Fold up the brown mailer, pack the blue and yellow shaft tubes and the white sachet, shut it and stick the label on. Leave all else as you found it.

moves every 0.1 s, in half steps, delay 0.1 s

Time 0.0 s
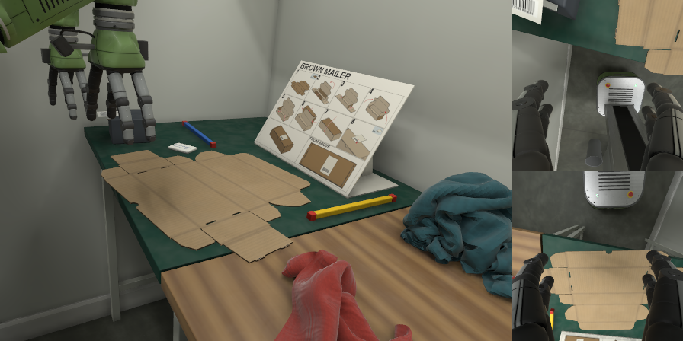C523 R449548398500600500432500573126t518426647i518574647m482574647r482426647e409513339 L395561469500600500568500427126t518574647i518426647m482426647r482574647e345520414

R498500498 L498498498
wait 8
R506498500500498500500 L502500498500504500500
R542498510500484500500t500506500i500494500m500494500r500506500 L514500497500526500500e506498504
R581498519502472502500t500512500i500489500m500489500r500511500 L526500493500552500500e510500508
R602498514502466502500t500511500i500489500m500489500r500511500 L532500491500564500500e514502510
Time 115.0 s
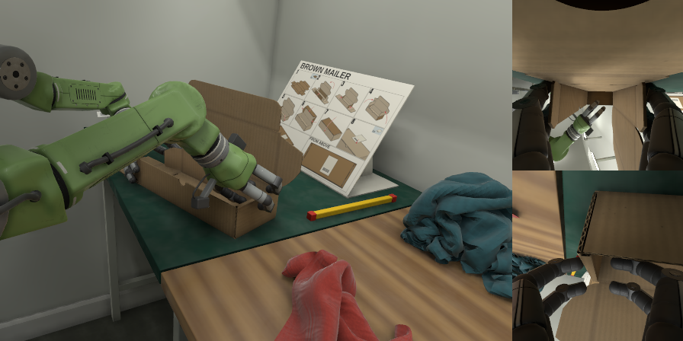C523 R512580403555571544426517565031t518476631i518523630m482522630r482477630e441540307 L453588450564547439569500573120t518569649i518433649m482433649r482567649e387535419

R508502500502498502500i500495500m500495500r500505500 Li500502500m500505501
R516502501504496506500t500501499i500498499m500498499r500502499 Lr500497501
R514500499t500505497i500491496m500491496r500509496 Lr500497501
R506496498502498504500t500499500i500499500m500499500r500501500 Lt500499500
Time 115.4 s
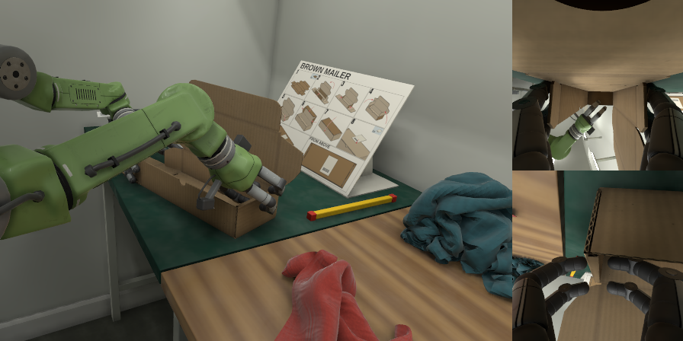C523 R514581403553572546425514564024t518480630i518520630m482519630r482481630e441540308 L453588450564547439569500573119t518569649i518433649m482433649r482568648e387535419

R500486496496500512500t500504499i500493498m500493498r500507498
R498474496487502524500t500499501i500502502m500503502r500498502 Li500501501
R498466496483502531500t500502499i500497499m500497499r500503499 Lr500497502
R496466498483502533500t500499501i500503502m500504502r500496502
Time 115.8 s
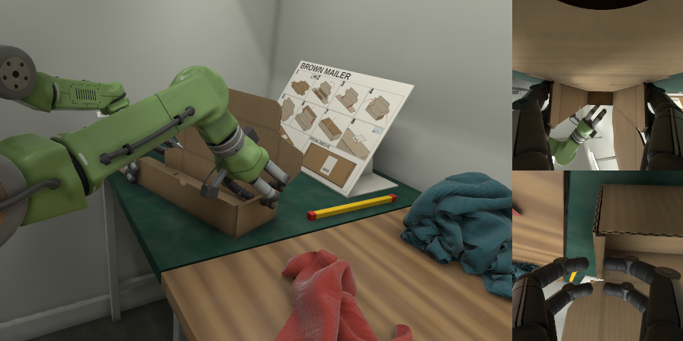C523 R514577402544579542424509564017t518482629i518516629m482515629r482485629e443540312 L453588450564547439569500573119t518568649i518433649m482434649r482568648e387535419

R486470501481502533500
R472476507479502531500
R449484518477502527500
R431496528475502525500 Lm500504502r500496501
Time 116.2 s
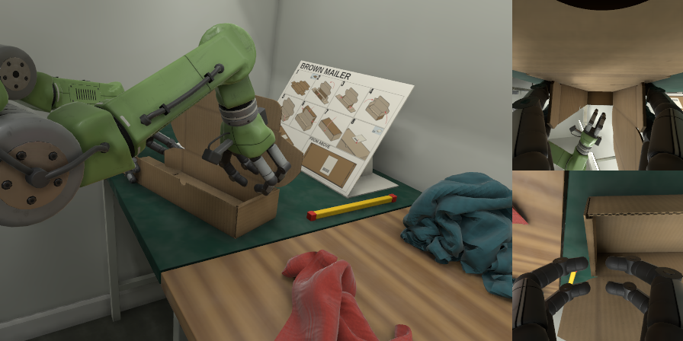C523 R509572403526592529424500565020t518482630i518518630m482518630r482482630e451536322 L453588450564547439569500573119t518568649i518433649m482434649r482569649e387535419

R429516531475500521500
R439534532477500519500
R463558525486500513500 Li500501500
R485574519492500508500 Lm500504501
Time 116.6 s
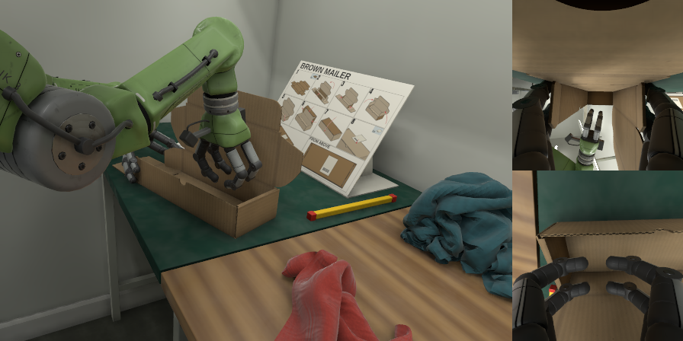C523 R496577410512598513424500565020t518482630i518518630m482518631r482482630e455533333 L453588450564547439569500573118t518568649i518433649m482434650r482568649e387535419

R497580514
R502574510500500502500
R502560504
R500546500
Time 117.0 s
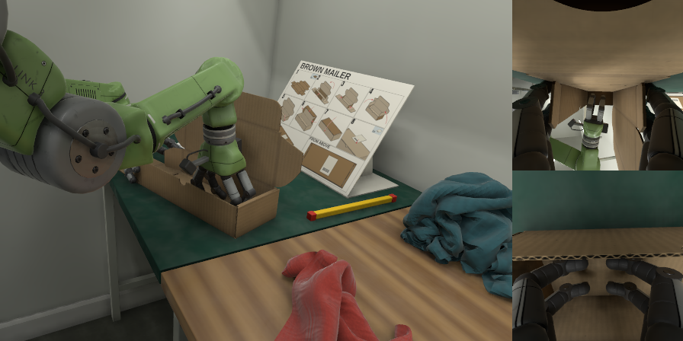C523 R495594413509599510424500565020t518482630i518518630m482518631r482482630e456535337 L453588450564547439569500573118t518568649i518433649m482434649r482568649e387535419

R500528496t500500501 Lr500496500
Ri500502503 Lm500503500
Rt500499504i500502504 Li500499500m500502500
Ri500503504m500499500r500501500 Lr500494502
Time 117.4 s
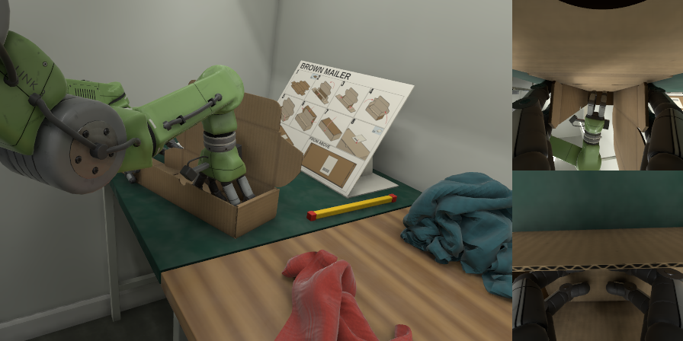C523 R495595413509599511424500565018t518482627i518517627m482518631r482482630e456536337 L453588450564547439569500573118t518568649i518434649m482435649r482569648e387535420

R498524494500500500500t500501502i500499501m500496498r500504498
Rt500503501i500496500m500493497r500507497 Lt500502500i500498499m500500501r500496501
Rm500493497 Lt500510496i500490495m500491496r500505497
Lt500518491i500480489m500481490r500515491
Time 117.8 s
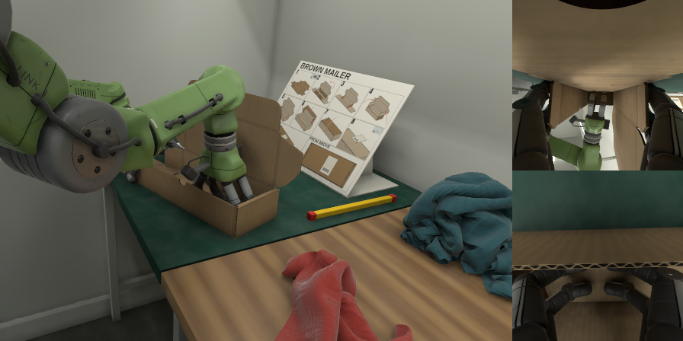C523 R495595413509599510424500565017t518483627i518516627m482514629r482486628e457536338 L453588450564547439569500573120t518569649i518433649m482433649r482569648e387535420

Rm500499500r500501500 Lt500521488i500476486m500474484r500525484
Rt500501503i500499503m500502501r500499501 Lt501521485i500477486m500475485r500527484
Rt500499504i500501504m500503502r500497502 Lt501515488i500484490m500482489r500518489
Rm500504502r500496502 Lr500509495
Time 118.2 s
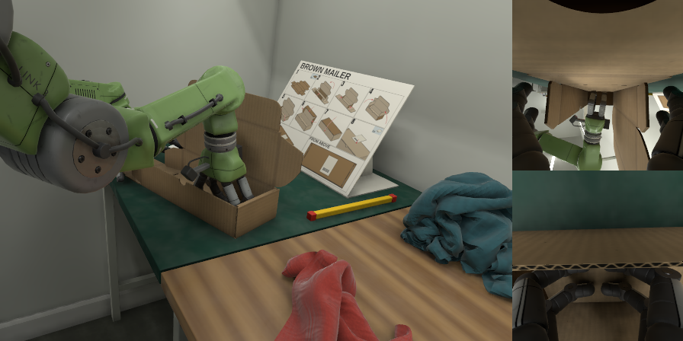C523 R495596414509599510424500565012t518485626i518514626m482512628r482488628e457536338 L453588450564547439569500573126t518593634i518407635m482407634r482594634e387535419

Rt500498504i500502504 Lt500502497
Ri500503504m500503501
Rr500498501
Rt500497504
Rm500501500
Ri500504504
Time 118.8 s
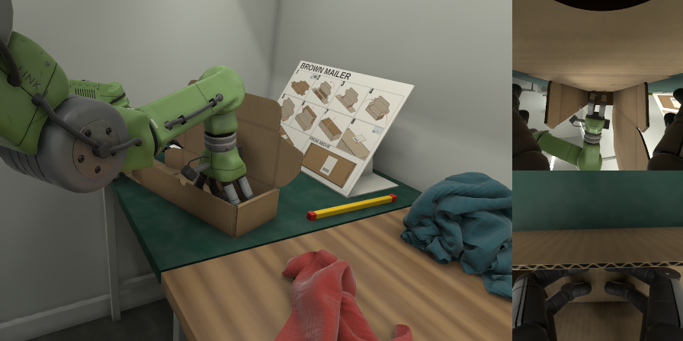C523 R495595414509599510424500565012t518485626i518513626m482517630r482483630e457536338 L453588450564547440569500573126t519598629i518401631m482401631r482599631e387535419

Rm500501500r500499500
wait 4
L500498500502500502500
L496494504510498510500
L490490508519494521500
L484488509523494527500
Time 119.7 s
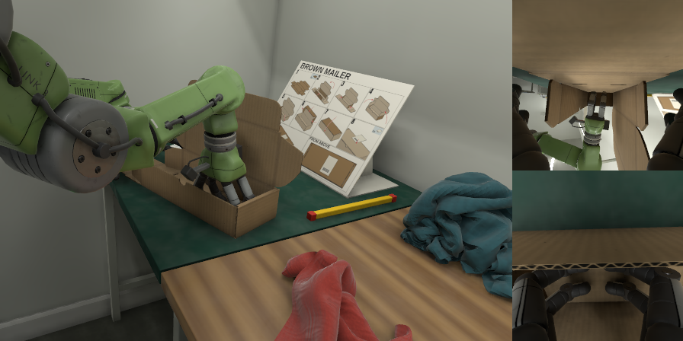C523 R495595414509599510424500565012t518485626i518513626m482517630r482483631e457536338 L453588451563551441568500573126t519598629i518401631m482401631r482599631e387535418

L480484513523494529500
L475476519525496527500
L469468525525500527500
L465464531523500529500
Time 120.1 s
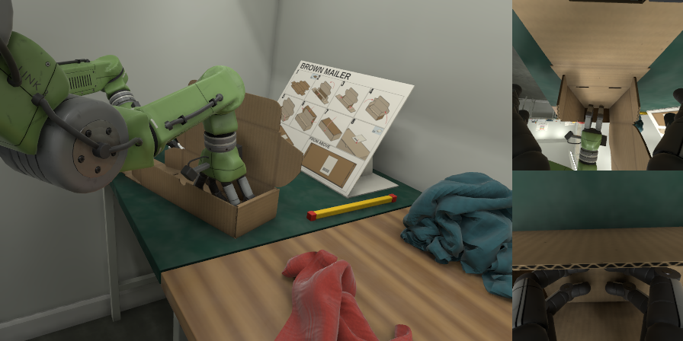C523 R495595414509599510424500565012t518485626i518514626m482517630r482483631e457536338 L448585454553572455565500576126t519598629i518401631m482401631r482599631e385536411

L465466531521500527500
L479478519513502516500
L494492508
L500498502500500502500
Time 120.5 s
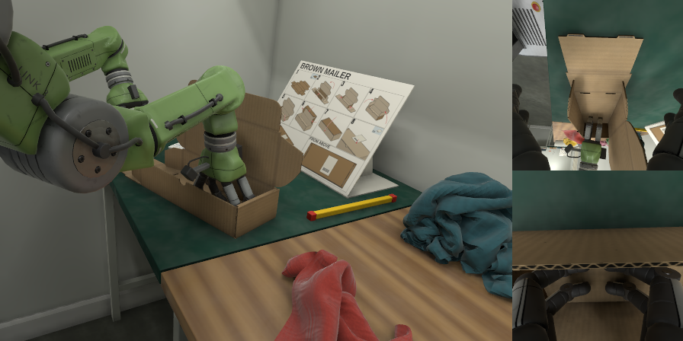C523 R495595414509599510424500565012t518485626i518514626m482517630r482483631e457536338 L441579460540585467565499576126t519598629i518401631m482401631r482599631e385534411

hold
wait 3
Lt500499501i500501501m500501501r500499501
Lt500494506i500507505m500507505r500493505
Lt500485512i500516511m500516511r500484511
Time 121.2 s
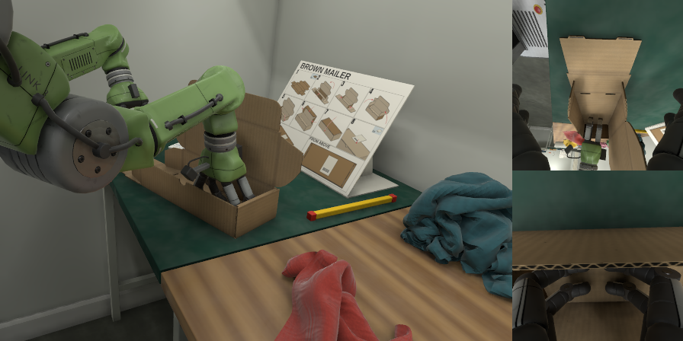C523 R495595414509599510424500565012t518485626i518514626m482517630r482483631e457536338 L440578460539586467565500576126t519597630i518402631m482401631r482598631e386534411

Lt500479515i500521514m500522514r500479514
Lt500481511i500519511m500519511r500481511
Lt500489507
Lt500496502m500506503
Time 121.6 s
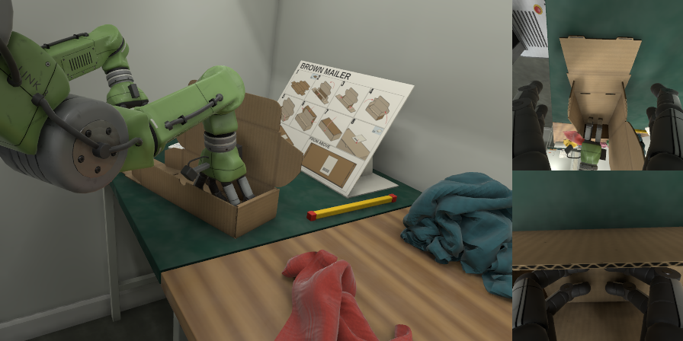C523 R495595414509599510424500565012t518485626i518514626m482517630r482483631e457536338 L440578460539586467565500576126t519576645i518422645m482422645r482578645e386534411

hold
hold
L500492500498486508500t500495500i500507500m500507500r500493500
L496482504497472516500t500489500i500512500m500512500r500488500
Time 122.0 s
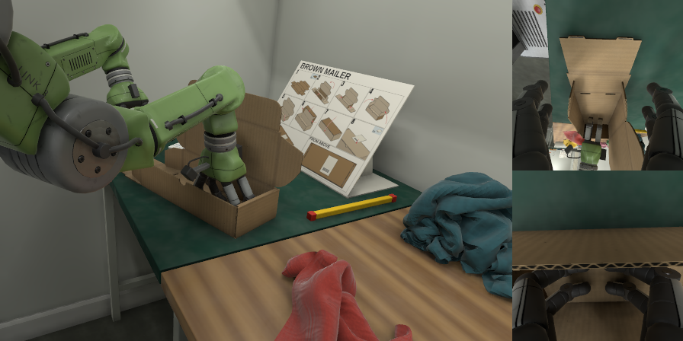C523 R495595414509599510424500565012t518485626i518514626m482517630r482483631e457536338 L440578460539586467564500577126t519574646i518426646m482426647r482574646e386534411

L494478506495466520500t500488500i500512500m500512500r500488500
L496478504495466520500t500490500i500512500m500511500r500488500
L496480504495466520500t500494500i500512500m500511500r500488500
L496480504495466520500t500495500i500512500m500512500r500488500
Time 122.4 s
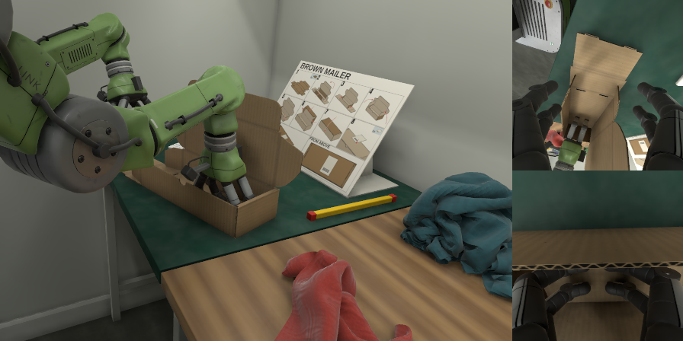C523 R495595414509599510424500565012t518485626i518514626m482517630r482483631e457536338 L439574462534590474542510590103t519560647i518441647m482441647r482559647e386532410

L496480506495466520500t500495500i500512500m500511500r500488500
L496482504495464518500t500494500i500512496m500511498r500488496
L498484502497464516500t500492500i500512492m500512493r500488492
L498486500497464516500t500491500i500513486m500512488r500487486
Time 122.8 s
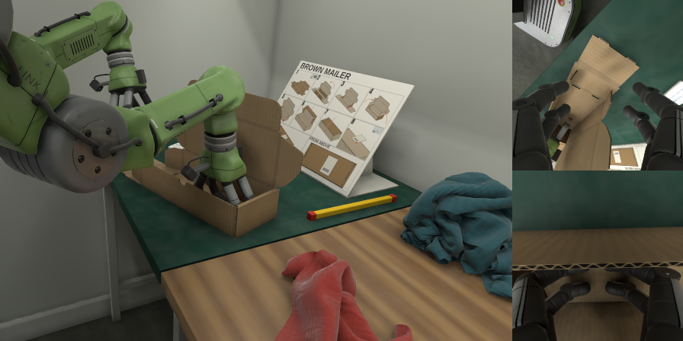C523 R495595414509599510424500565012t518485626i518514626m482517630r482483631e457536338 L438570463528594479515517597081t519553647i518457645m482455646r482543645e387529410

L500488500497464516500t500491498i500510488m500512486r500490488
L500492500497464516500t500491494i500504493m500504493r500496493
L500492500497464514500t500491491i500502497m500504495r500498497
L500494498499464514500t500490488
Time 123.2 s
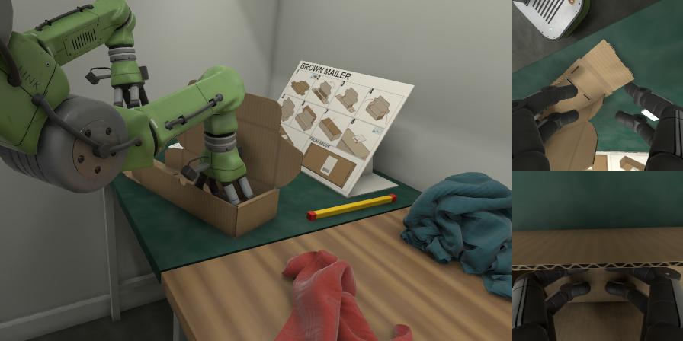C523 R495595414509599510424500565012t518485626i518514626m482517630r482483631e457536338 L437568463522596484487519597057t519541643i518468632m482467633r482532632e387527408

L502496496499464514500t500490493i500503499m500503499r500497499
L502496496499462514500t500490500i500511496m500510496r500489496
L500496496500462512500t500502500i500500499m500500499r500500499
L502498496500462512500t500500496i500499500m500499500r500501500
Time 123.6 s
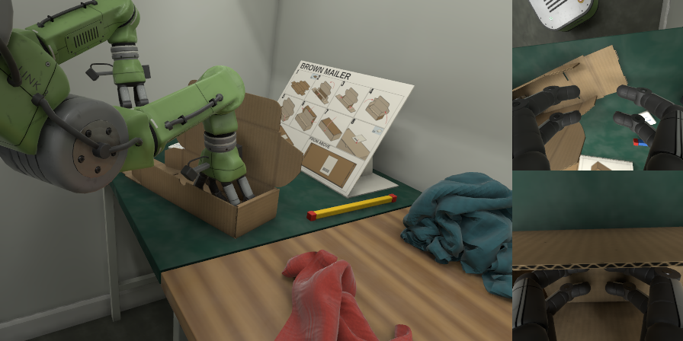C523 R495595414509599510424500565012t518485626i518514626m482517630r482483631e457536338 L437567463516598489458517589040t519529636i518474630m482473630r482526630e388526407

L504498496502462512500t500502495i500494501m500495501r500506501
L502498496502464512500i500497501r500503501
L502498496500464512500t500500498
L502498498500466512500
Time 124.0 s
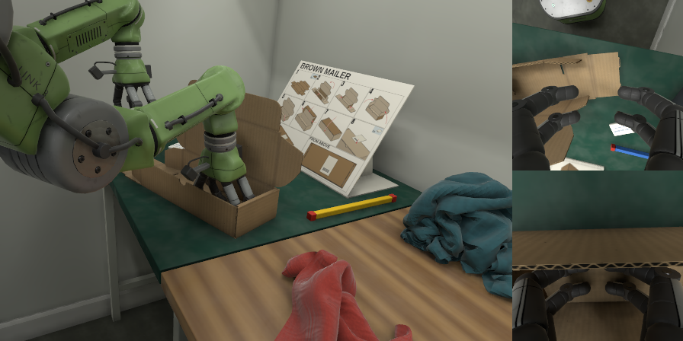C523 R495595414509599510424500565012t518485626i518514626m482517630r482483631e457536338 L437566462510599493434512574046t519531632i518469630m482470630r482531630e389524405

L502498498500478508500
hold
hold
hold
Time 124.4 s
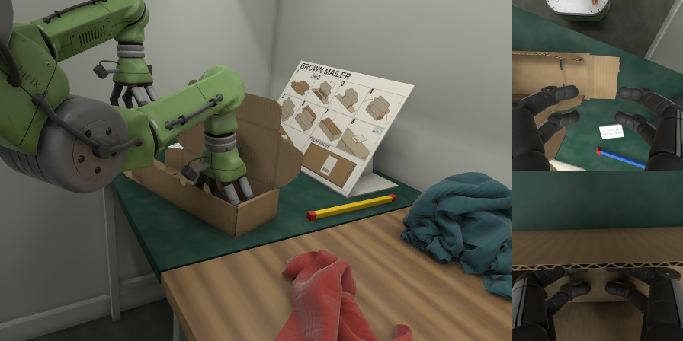C523 R495595414509599510424500565012t518485626i518514626m482517630r482483631e457536338 L437566462506600494424509565046t519531630i518469631m482469630r482531631e390522405

Re496504490 L492524512e498520504
L483550525
L479560531
L485556533
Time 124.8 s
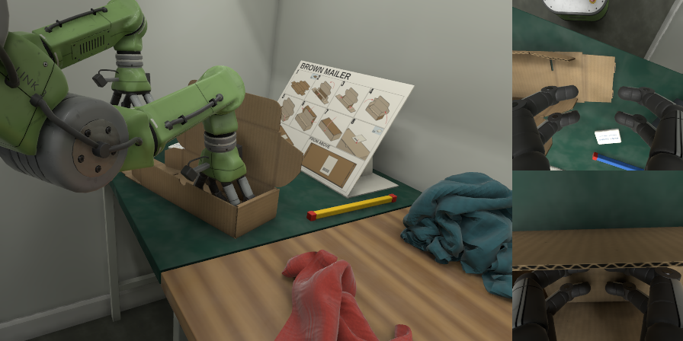C523 R495595413509599510424500565012t518485626i518514626m482517630r482483631e457536338 L435573465506600494425509565046t519531630i518469631m482469630r482531631e389526406

L512550542498500494500
L542544556492500490500
L558538564490500488500
L562538562492500488500
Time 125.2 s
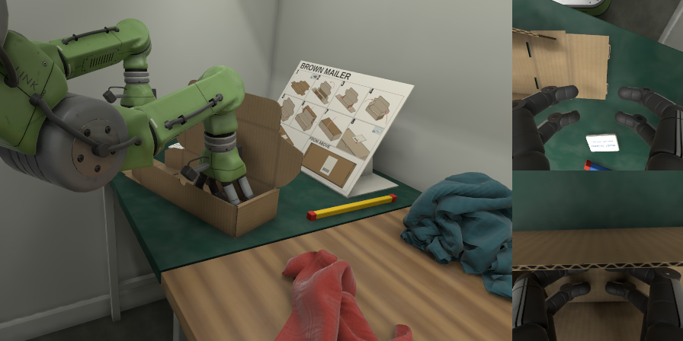C523 R495595413509599510424500565012t518485626i518514626m482517630r482483631e457536338 L437582474510599490425514565046t519531630i518469631m482469630r482531631e392527414

L561538538496498490500
L556534510498498492500
L531524477
L504514456
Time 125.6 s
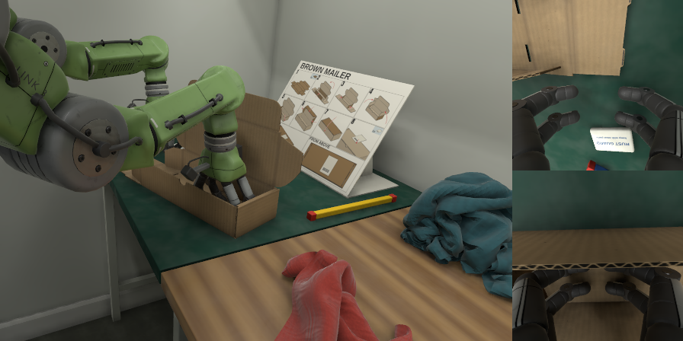C523 R495595414509599510424500565012t518485626i518514626m482517630r482483631e456536338 L451591481517597484426523563046t519531630i518469631m482469630r482531631e400523426

L484508445
L476502443502500502500
L474498441510502510500
L478494439517500517500
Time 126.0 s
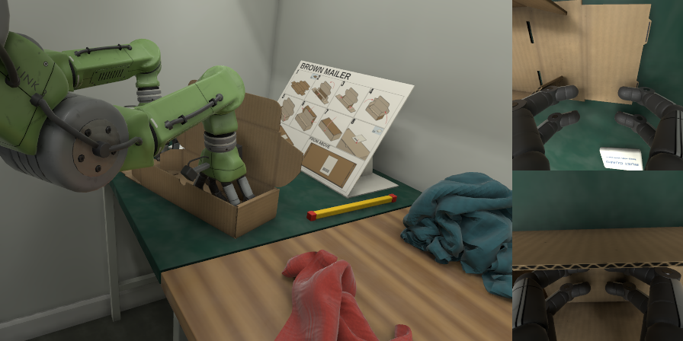C523 R495595414509599510424500565012t518485626i518514626m482517630r482483631e456536338 L447592470516598487425520563046t519531630i518469631m482469630r482531631e395529416

L496496438522498509500
L518500441522498495500
L538504453518498489500
L553504470516500487500
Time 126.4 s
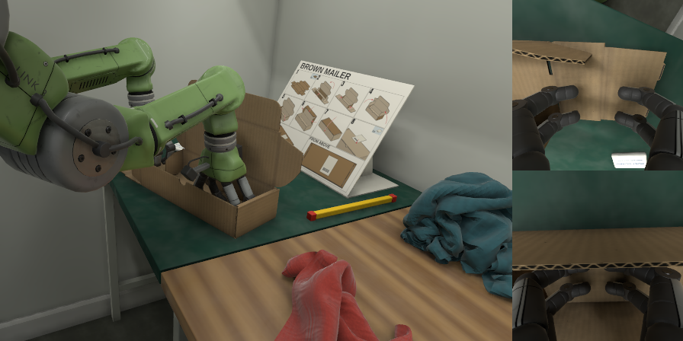C523 R495595413509599510424500565012t518485626i518514626m482517630r482483631e457535338 L447591458514599503424509565046t519531630i518469631m482470630r482531631e389534401

L560502488512500488500m500499500
L556502500
L536500503502500498500
L512496502502500498500m500498501
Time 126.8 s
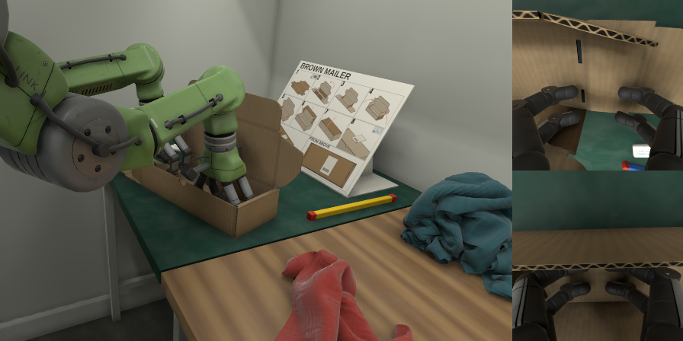C523 R495595414509599510424500565012t518485626i518514626m482517630r482483631e457535338 L459592456519598509425509565046t519531630i518469631m482470630r482531631e390535398

L486478495
L470454493
L472428493
L478416495498500504500m500499500
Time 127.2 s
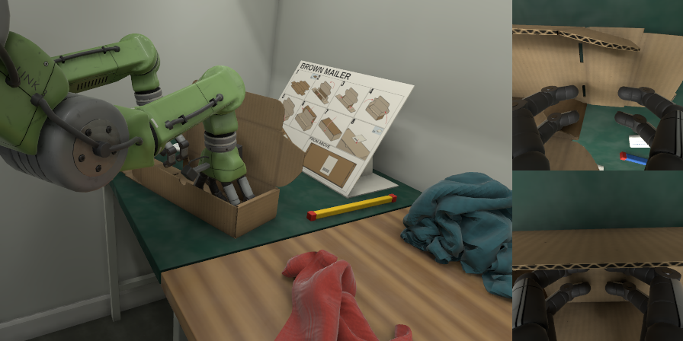C523 R495595414509599510424500565012t518485626i518514626m482517630r482483631e457535338 L455585455521597510425509565046t519531630i518469631m482468631r482531631e388535396

L456446488488500512500m500500499
L429486475475502521500e494486506
L413508469469504525500m500501500
L411512469469504527500
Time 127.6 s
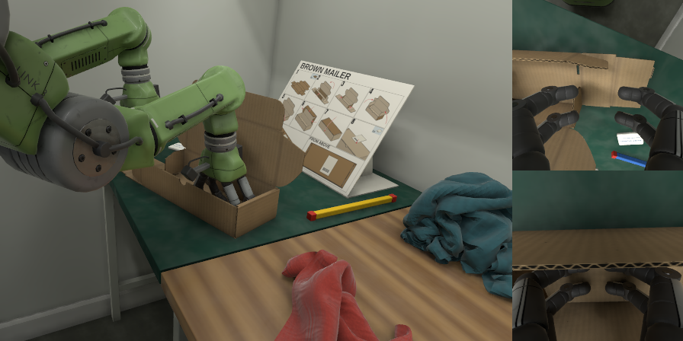C523 R495595414509599510424500565012t518485626i518514626m482517630r482483631e457535338 L444576451512599500424509565046t519531630i518469631m482468630r482531631e386531397

L413522469471504525500
L423532471477504521500
L441550476485502515500
L463562483
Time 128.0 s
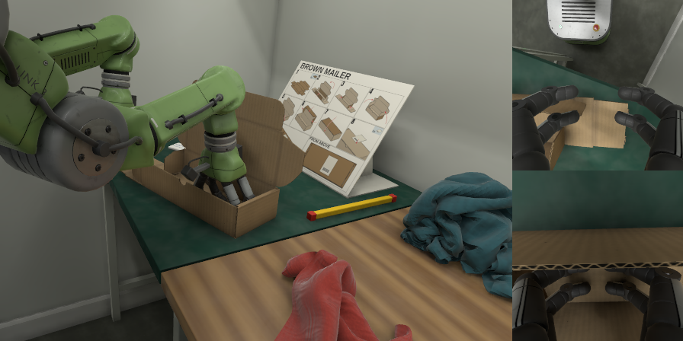C523 R495595414509599510424500565012t518485626i518514626m482517630r482483631e457535338 L427582445496598482425509565046t519531630i518469631m482469631r482531631e383528396

L494550506504498498500
L523528531512498488500
L538510543516498487500
L542504544516498487500
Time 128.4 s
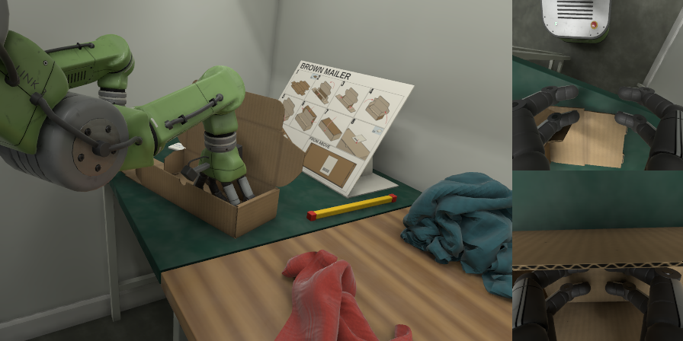C523 R495595414509599510424500565012t518485626i518514626m482517630r482483631e457535338 L427591448500599486424509565046t519531630i518469631m482469631r482531631e382533395

L549500542512498488500
L553500534508500492500
L559500516
L560500494m500500499
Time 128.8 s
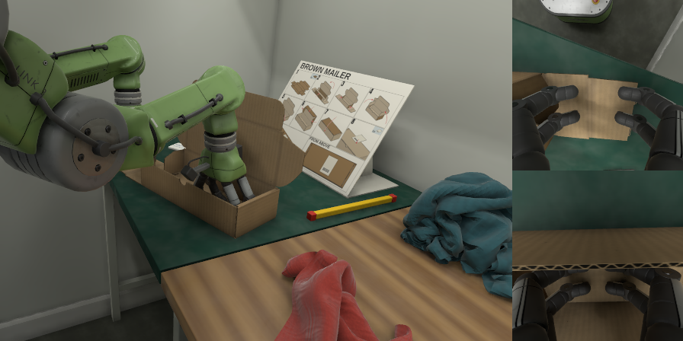C523 R495595414509599510424500565012t518485626i518514626m482517630r482483631e457535338 L438591456506600493425509565046t519531630i518469631m482469631r482531631e386534399

L551500470
L540500453502498500500
L522500443m500499500
L510498444
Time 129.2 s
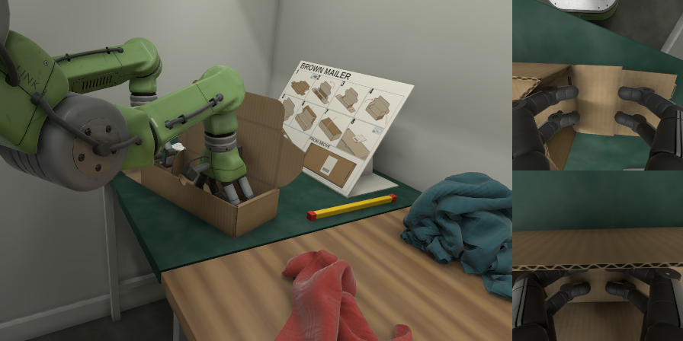C523 R495595414509599510424500565012t518485626i518514626m482517630r482483631e456535338 L448591450506600494424509565046t519531630i518470631m482470630r482531631e390533400

L501500464
L500496490
L502480512i500497500
L503458528500502500500i500496500
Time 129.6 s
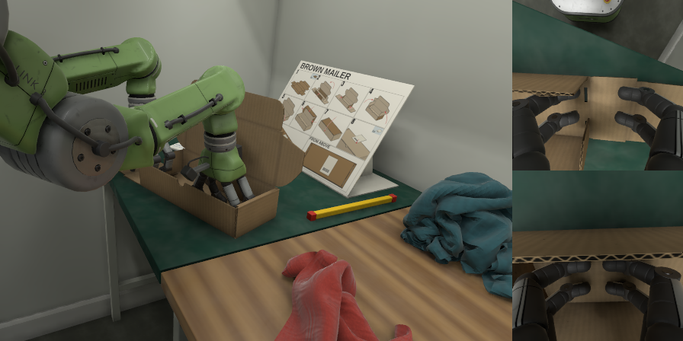C523 R495595413509599510424500565012t518485626i518514626m482517630r482483631e456535338 L448590444506600494424509564044t519531630i518471631m482469630r482531631e388534396

L503428528i500497500e515480523
L497416522e513480518
L481458533498500498500i500501500e503488518
L466514551496500496500i500501500
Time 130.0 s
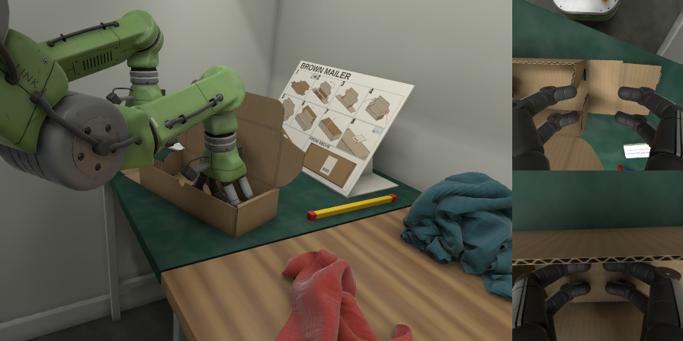C523 R495595413508599510424500565012t518485626i518514626m482517630r482483631e456535338 L448576450507600495425509565048t519531630i518468631m482469630r482531631e390530399

L458542561494500496500
L460542557496500496500
L475526535
L492510512
